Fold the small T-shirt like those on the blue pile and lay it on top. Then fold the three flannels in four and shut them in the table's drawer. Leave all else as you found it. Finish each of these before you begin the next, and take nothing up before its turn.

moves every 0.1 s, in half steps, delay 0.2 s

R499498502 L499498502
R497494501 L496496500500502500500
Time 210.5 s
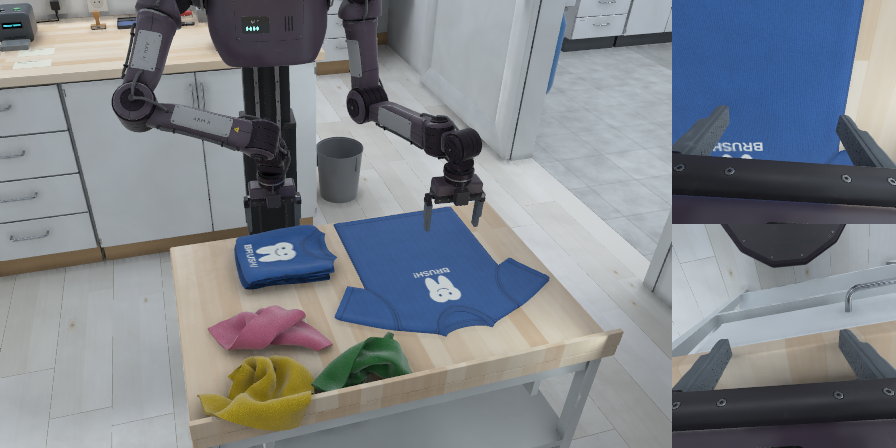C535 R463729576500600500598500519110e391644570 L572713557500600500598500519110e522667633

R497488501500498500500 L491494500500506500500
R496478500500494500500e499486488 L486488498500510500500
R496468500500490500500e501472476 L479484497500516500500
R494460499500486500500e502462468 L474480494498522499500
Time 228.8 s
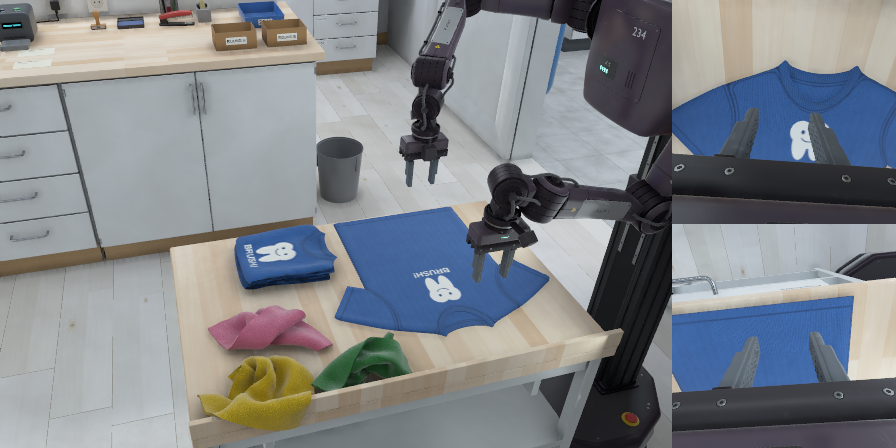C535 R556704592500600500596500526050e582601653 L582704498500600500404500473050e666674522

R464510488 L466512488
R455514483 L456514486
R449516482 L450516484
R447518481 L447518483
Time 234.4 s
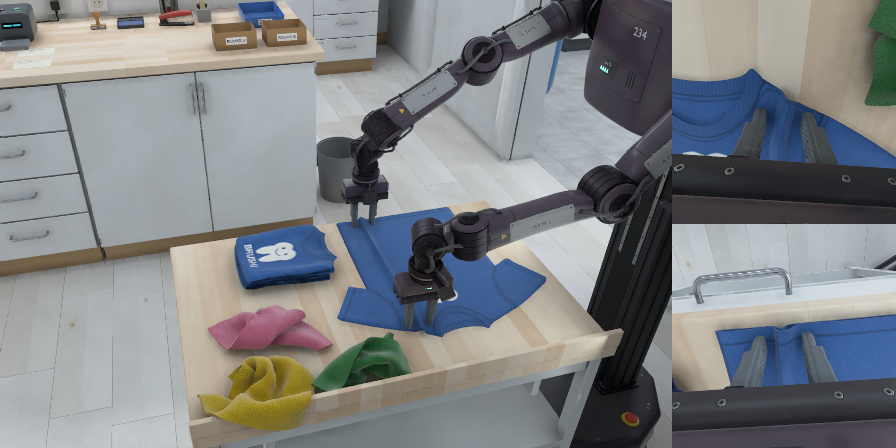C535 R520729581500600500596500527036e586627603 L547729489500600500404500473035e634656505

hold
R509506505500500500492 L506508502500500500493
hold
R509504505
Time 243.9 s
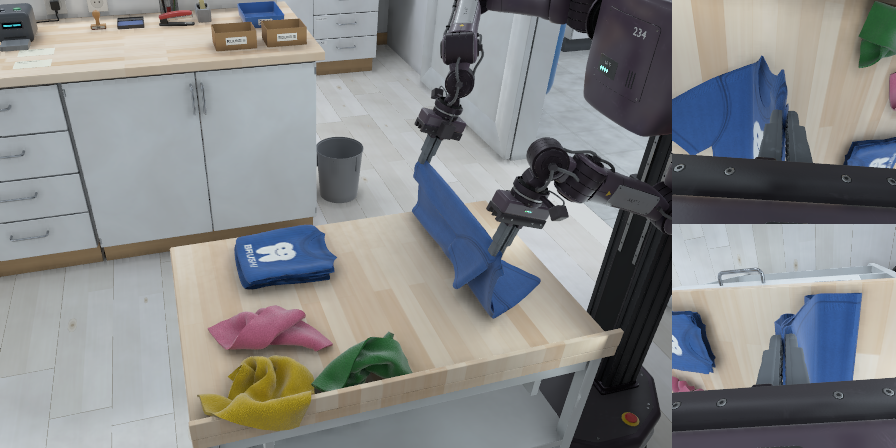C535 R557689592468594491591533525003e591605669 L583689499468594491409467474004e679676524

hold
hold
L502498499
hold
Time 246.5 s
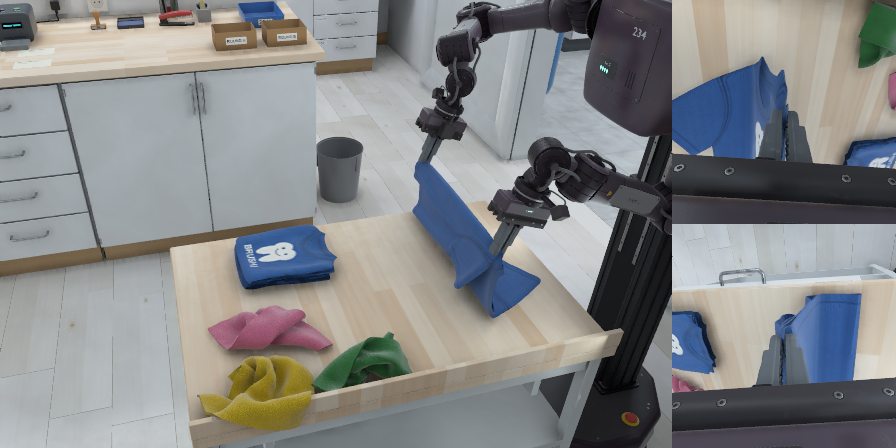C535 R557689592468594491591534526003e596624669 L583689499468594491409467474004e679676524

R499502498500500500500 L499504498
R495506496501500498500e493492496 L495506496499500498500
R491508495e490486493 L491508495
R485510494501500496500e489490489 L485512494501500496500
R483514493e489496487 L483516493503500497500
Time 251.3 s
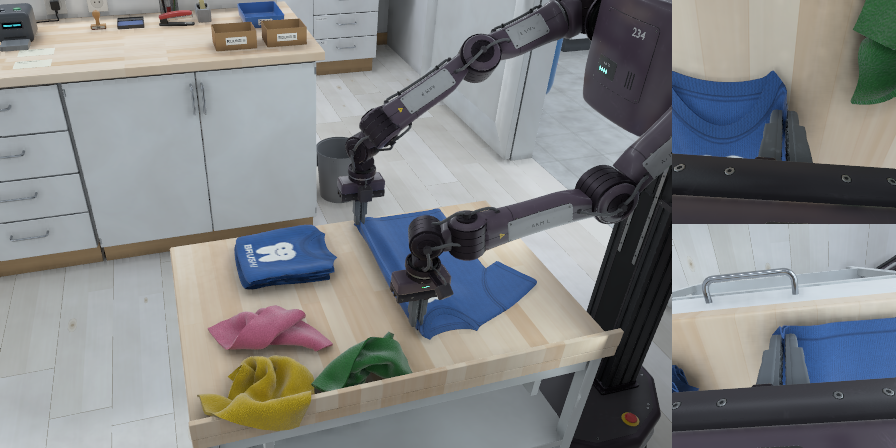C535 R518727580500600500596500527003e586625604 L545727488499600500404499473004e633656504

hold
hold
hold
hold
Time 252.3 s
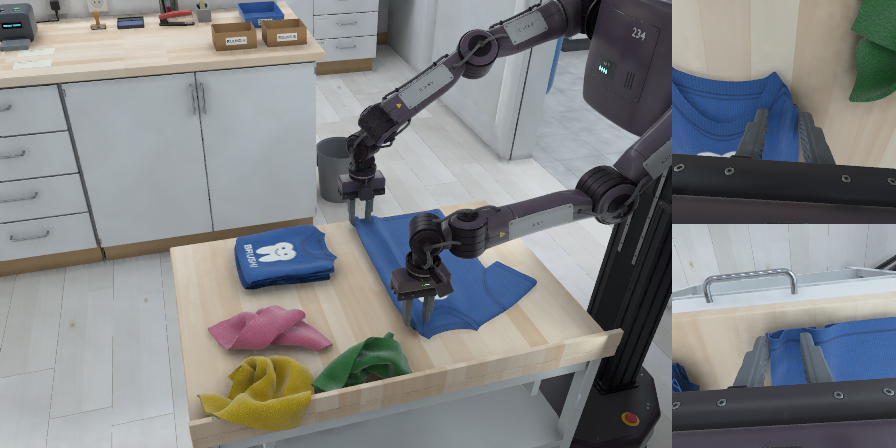C535 R518724580500600500596500527032e583621607 L545724488499600500404499473032e634656505

R515462506 L508464502
R515468506 L508470502
R515474504499500498518 L510476503500500500518
R521482506 L515482506
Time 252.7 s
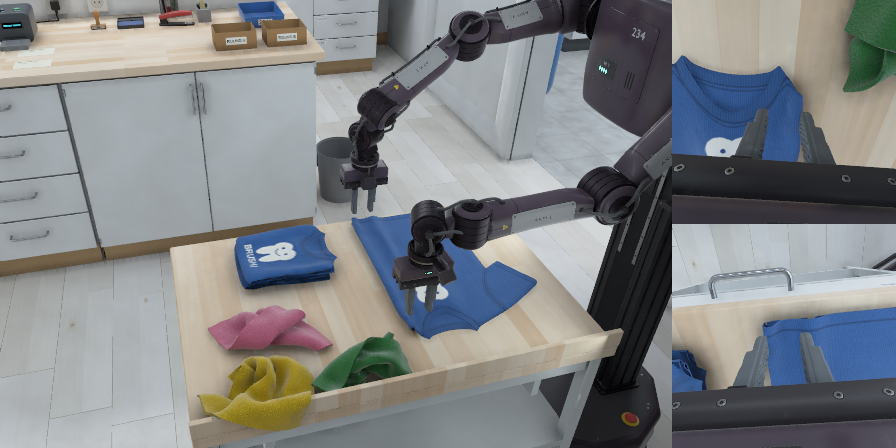C535 R520717581499600500596501527032e580613615 L546717488500600500404500473032e635657506

R526488510 L521488508
R539490511 L534490512
R548490514 L546490513
R558490516 L556492516
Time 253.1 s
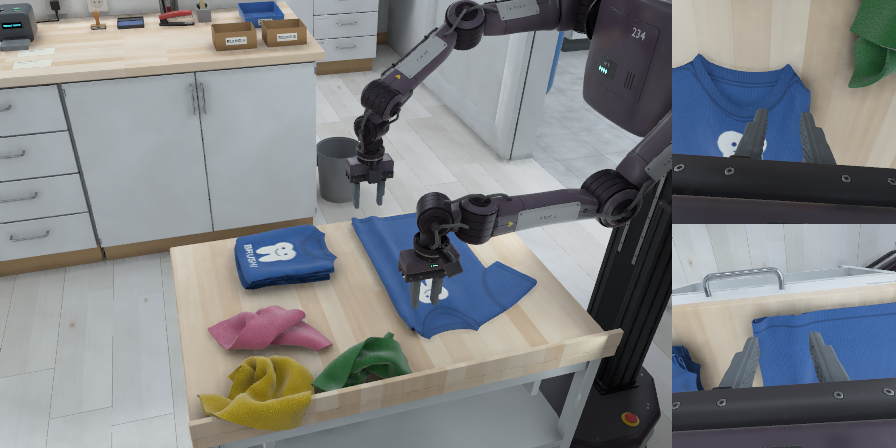C535 R525714582500600499596500527050e578609624 L550714490500600500404500473047e639661508

R562490517 L559492519
R564492518 L563494520
R565496518 L565494518
R564496518e504490537 L564494518
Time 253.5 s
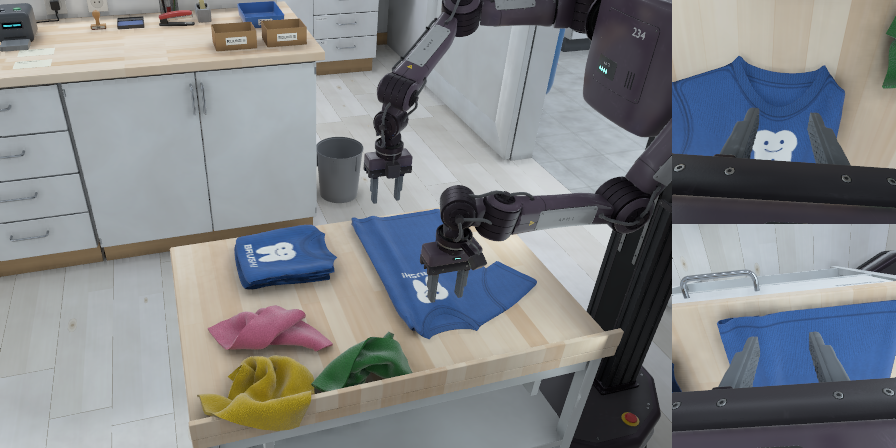C535 R536713586500600499596500527050e578607634 L561713493500600500404500473050e647667512

R560494517 L560496517
R552494515 L554498515
R544498512 L546498513
R533498509 L533498509
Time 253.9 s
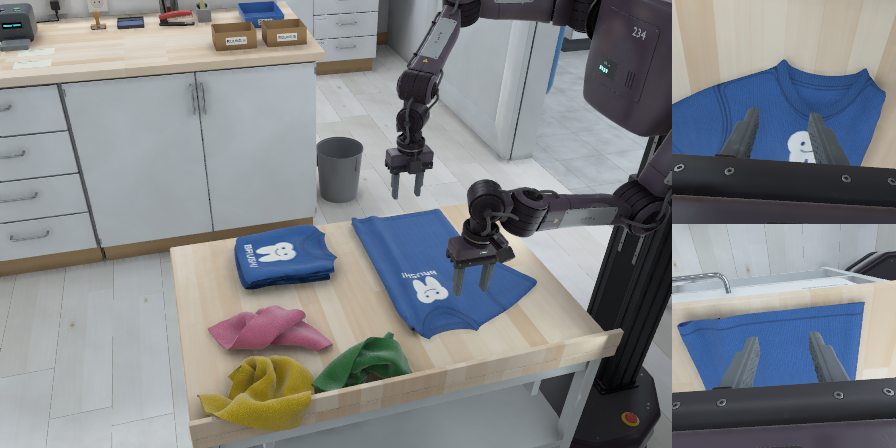C535 R550712590500600499596500527050e581604647 L576712497500600500404500473050e661673519

R523498506 L522498504
R512498501
L504498499
hold
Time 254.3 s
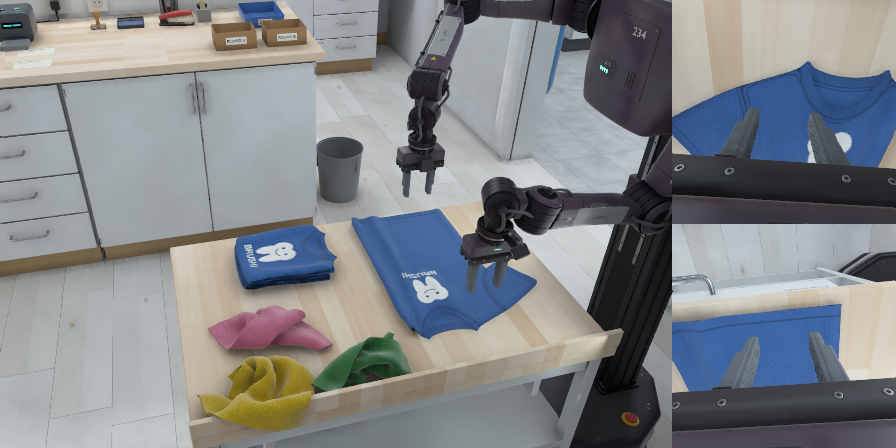C535 R555711591500600499596500527050e582604650 L581711499500600500404500473050e666674521

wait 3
L502500501
hold
L501500498
hold
L502498499
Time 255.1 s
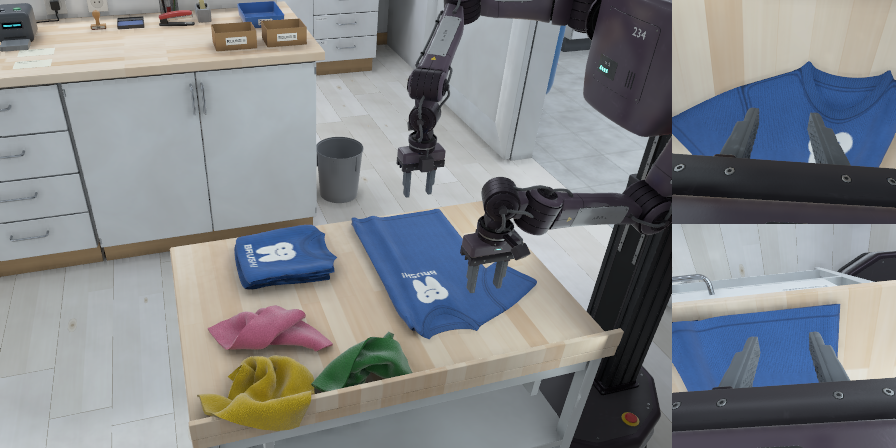C535 R555711591501600499596500527050e582604650 L581712499500600500404500473050e665674521

hold
R502502501 L504502501
R502508501 L504508501
R502516499 L504516499
R504524499502500501500 L504526499
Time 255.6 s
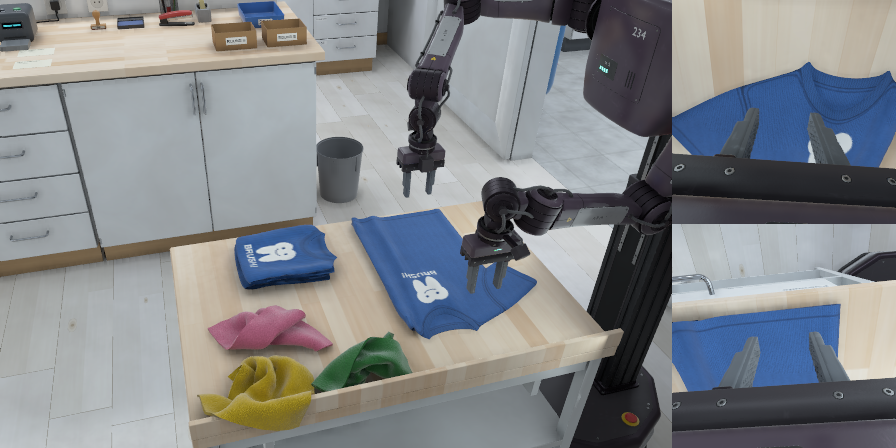C535 R555712591500600499596500527050e582605650 L581712499500600500404500473050e666674521

R504532499 L506534500
R505536497 L506538500
R504536499499500502500 L506536500
R502536501 L506534500
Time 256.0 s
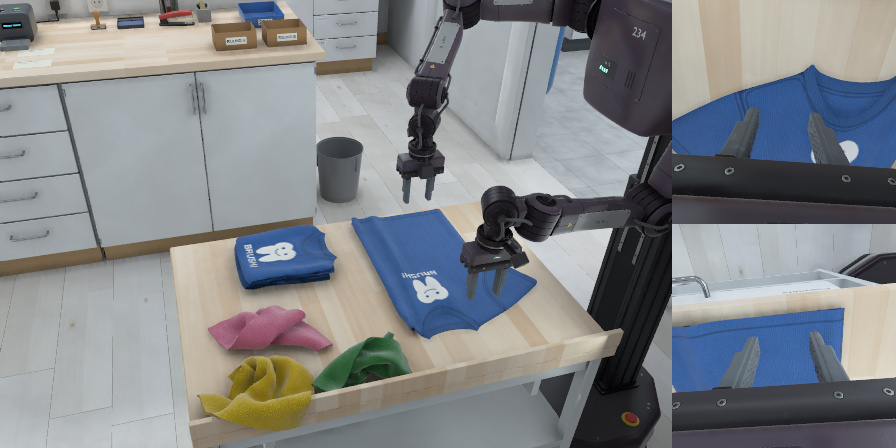C535 R555717591500600500596499527050e581608648 L581717499500600500404500473050e667674520

R502528499 L506528502
R504520499 L504520499
R502510499 L502510499
R502504501
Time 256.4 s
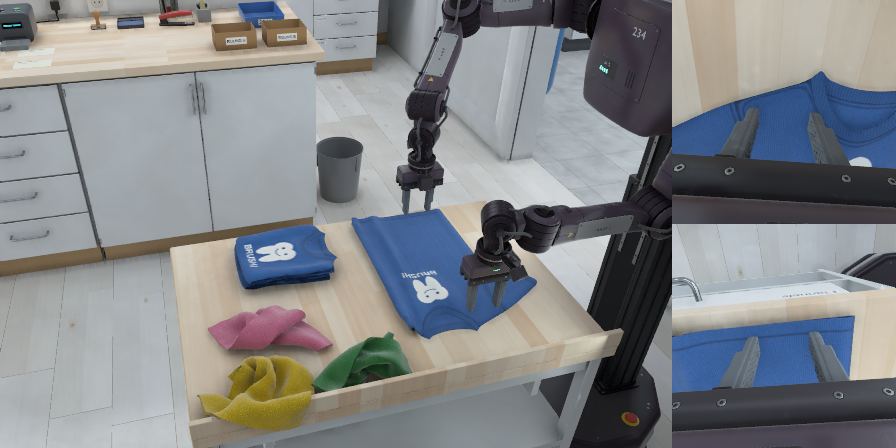C535 R556725591500600500596500527050e581612646 L582725499500600500404500473050e669675518

hold
hold
hold
L502500501
R502502501 L502504501
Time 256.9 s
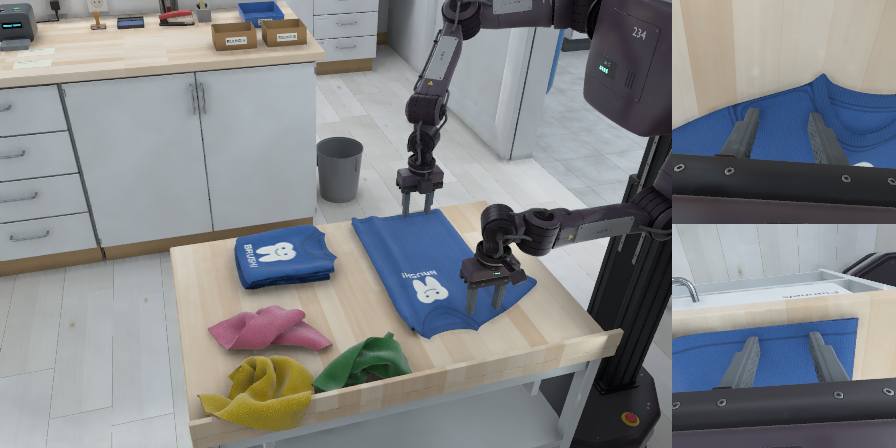C535 R556727591500600500596500527050e581613646 L582726498500600500404500473050e670675517

R502504501 L502506499
R502506501 L502506499
R502506499 L502506501
R502504499 L502506501
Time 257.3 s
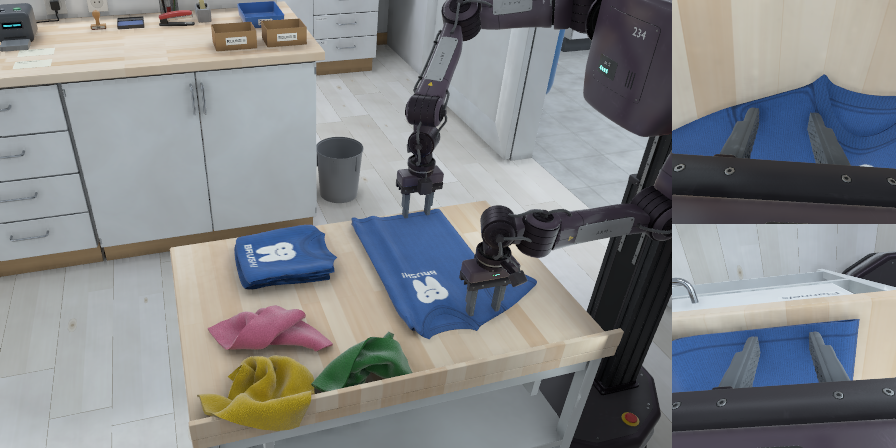C535 R556727591500600500596500527050e581613645 L582728498500600500404500473050e670675517

R502504499 L502506501
R502504501 L502508501
R502506501 L504510501
R502508501
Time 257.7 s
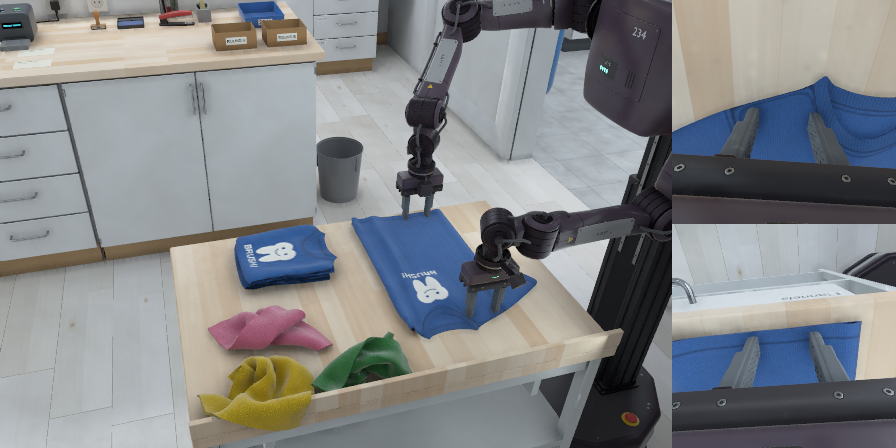C535 R556729591500600500596500527050e581614645 L582729498500600500404500473050e670675517

L502508501
hold
hold
R500506500500500500493 L502508501502502501493
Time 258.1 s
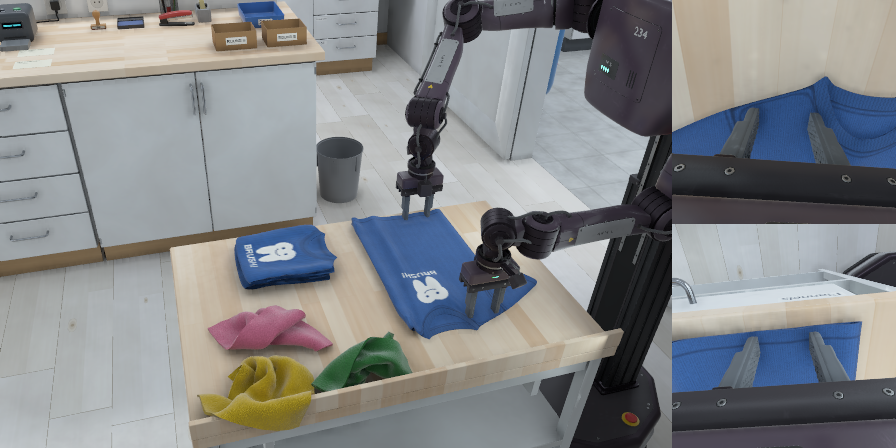C535 R556729591500600500596500527050e581615644 L582729498500600500404500473050e670675516

R498506499 L500506500
R496506499500500500490 L496506499500500500490
R494506498 L494506498501500498492
R494506498500500500490 L496508499501500498490
R496504499500500500490 L496508499500500500500
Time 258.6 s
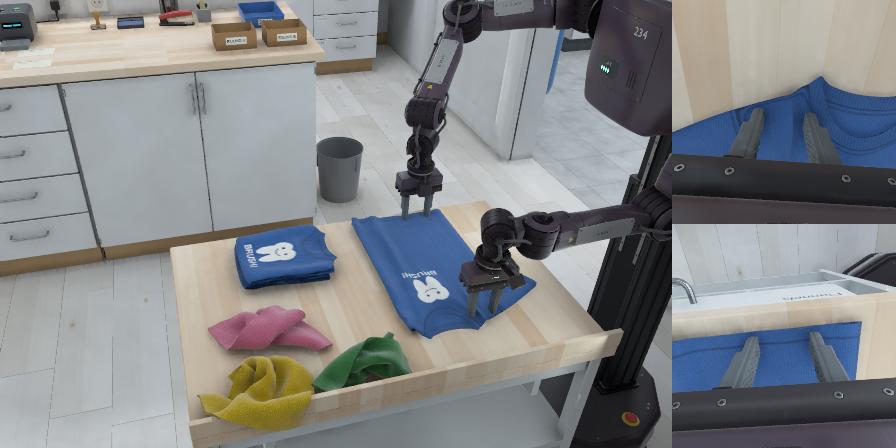C535 R555729591500600500596500527045e581615644 L582729498500600500404500473040e669675516

R496504499500500500490 L499506498500500500495
R496506499 L497506497
R496506499499500502493 L496506499500500500493
R494506498 L494508498
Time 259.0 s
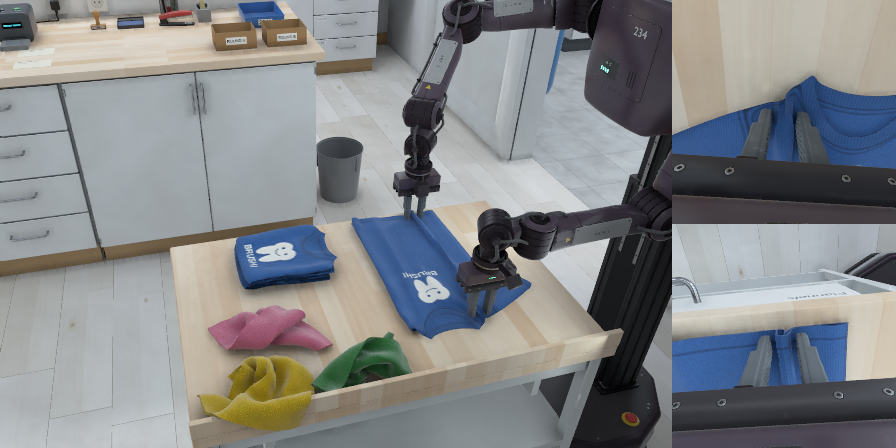C535 R554729590500600500596500527025e581615643 L580729498500600500404500473025e668674516

R496506499500500500494 L496506499500500500494
R494506498 L494506498
R494506498500500500494 L497506497501500498494
R494506498500500500494 L497506497500500500494
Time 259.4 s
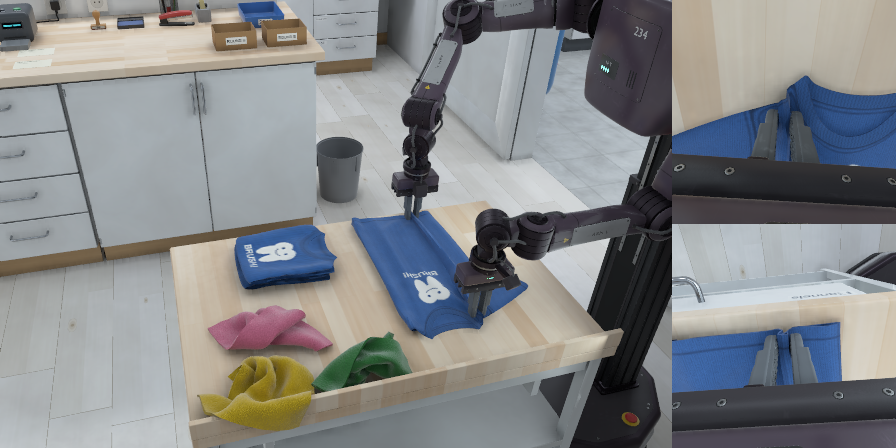C535 R553729590500600500596500527013e581615642 L579729498499600500404500473012e667674516

R496506499 L496506499500500500500
R496506501 L496506499
L497506497
R498506501 L499506498500500500490
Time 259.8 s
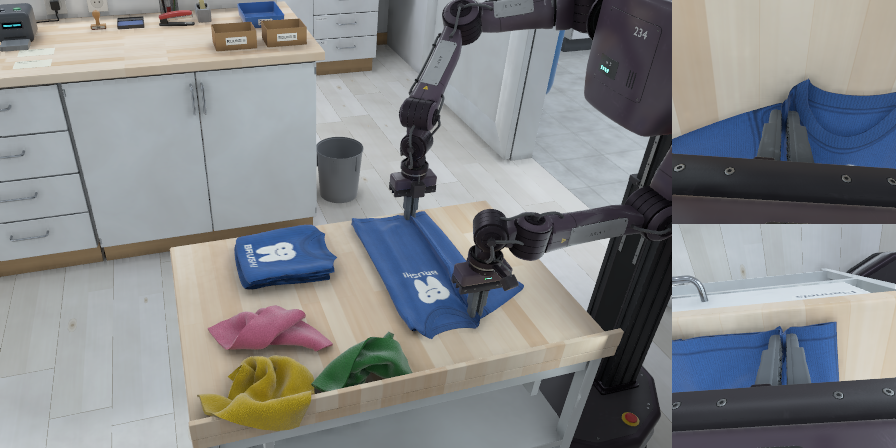C535 R551729589500600500596500528005e581615641 L578729497500600500404500473005e665674515

hold
hold
hold
hold
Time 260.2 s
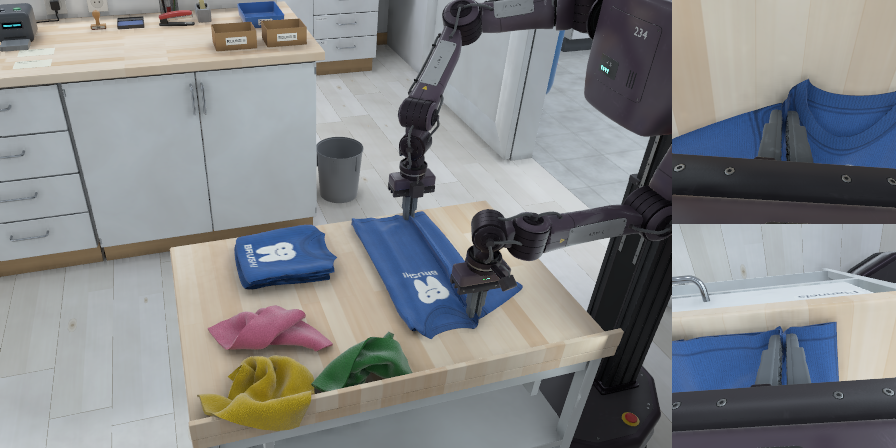C535 R551729589500600500596500528005e581615641 L577729497500600500404500473004e665674515

R499504502 L498502499
R496500501501502502500 L494498498
R492492500 L490492497499500502500
R490486499499500504500 L489484495499500504500
R488480499499500504500 L487480494499500504500
R488476499499500504500 L487478496499500504500
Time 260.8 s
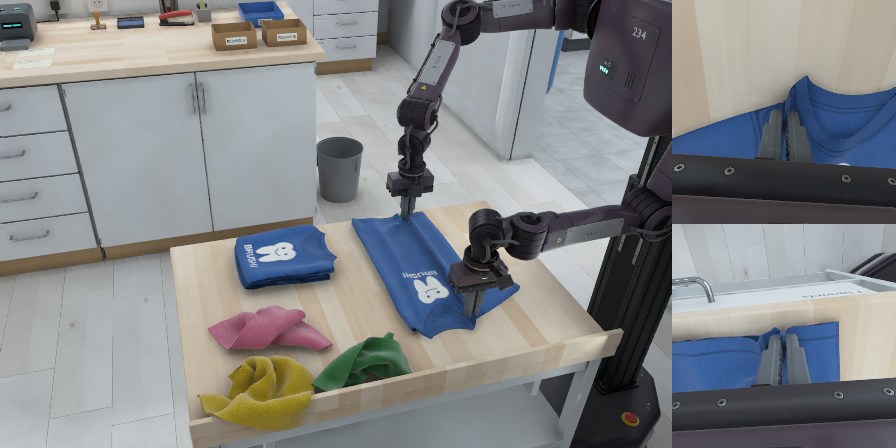C535 R549728589499600500596501527004e580615641 L575728497499600500404499473004e664673515

R487476496498500506500 L485478496498500506500
R485478496 L483476495498500506500
R481476493498500506500 L481476493498500506500
R479472492498500508500 L479474492498500506500
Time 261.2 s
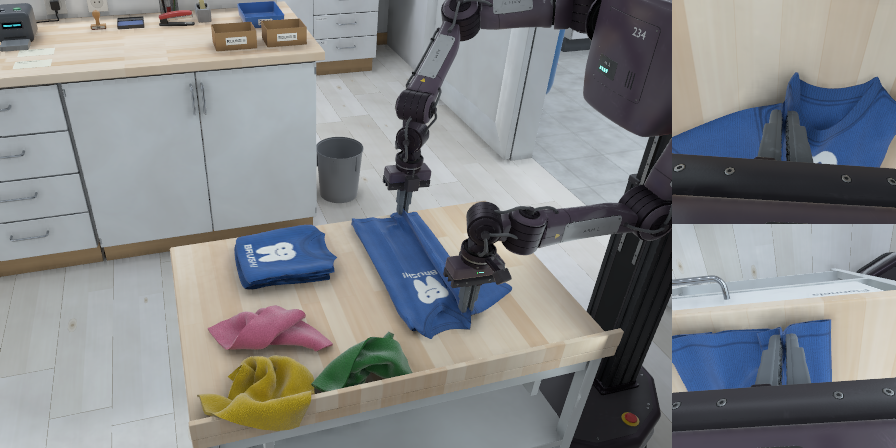C535 R546723588495600499596505527004e580612642 L572723496496600499404496473004e662673514

R479470494498500508500 L477470492498500508500
R477470494498500508500 L475468493498500508500
R473468492498500508500 L473468492498500508500
R473466492498500508500 L473466492497500510500
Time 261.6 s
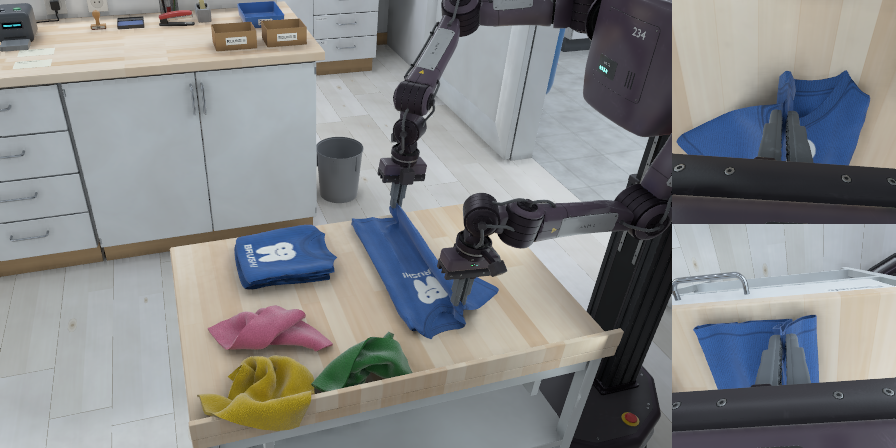C535 R540717587490599497596511527004e580609643 L566717494490600497404490473004e658672513

R471464492498502508500 L474466490497500510500
R471462492497500510500 L472464490497500510500
R473464492499500510500 L470462489497500510500
R473464492499500510500e498482493 L471464492497500510500
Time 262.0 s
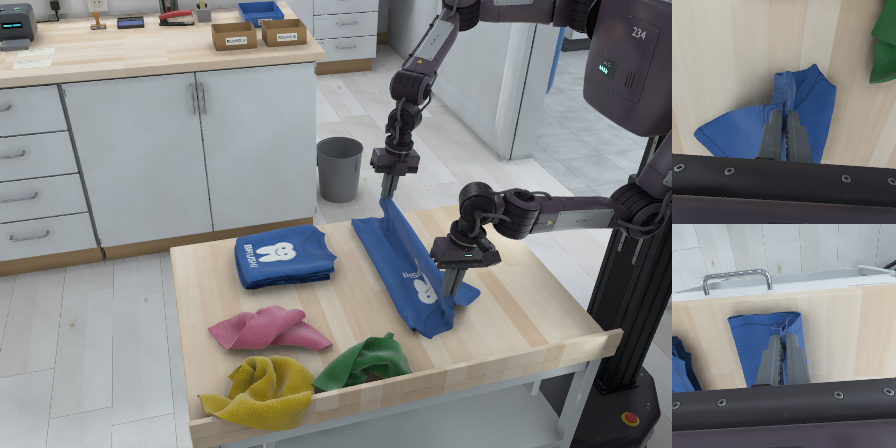C535 R533709585484599496595517526004e580606644 L559709492484599496405483473004e654670512

R472464490497500510500e498484493 L473466492497500510500
R473466492497500510500e499486496 L474466490497500510500
R473466492498500508500 L474464490497500510500
R475466493498500508500 L476468491497500510500
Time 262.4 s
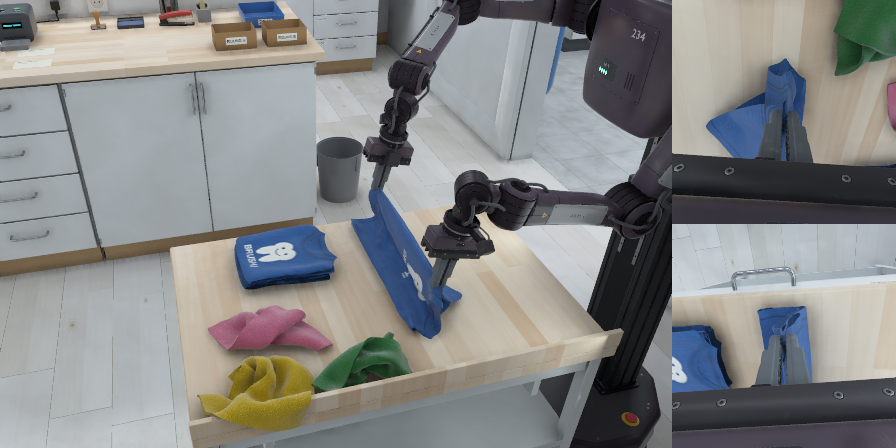C535 R527703583477597494594523526004e580603644 L553703490478597494406477474004e651669511

R477470492498500508500 L477472492498500508500
R479472494498500508500 L479472492498500508500
R481474495498500508500 L483474493498500508500
R485476496498500506500 L485476494498500508500
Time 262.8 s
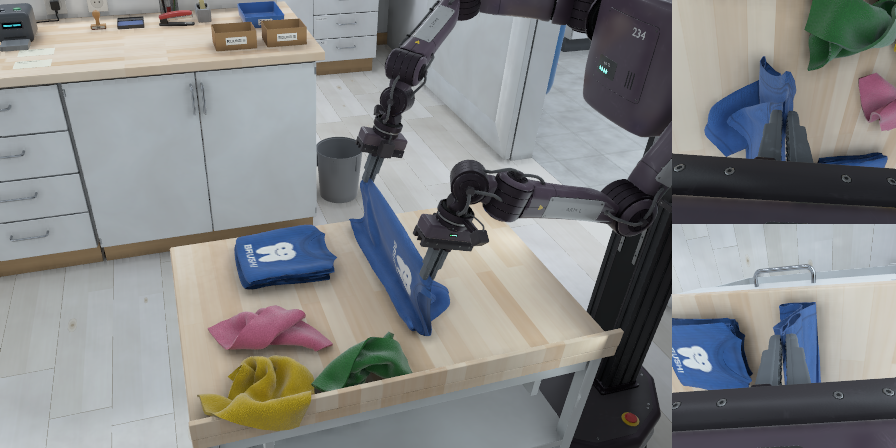C535 R521695581471596493592530526004e580599643 L547695488472596492408471474004e647666509

R488480497498500506500 L487480496498500506500
R491484495 L490484497499500504500
R494490498499500502500 L495490496
R497494497499500502500 L497494497499500502500
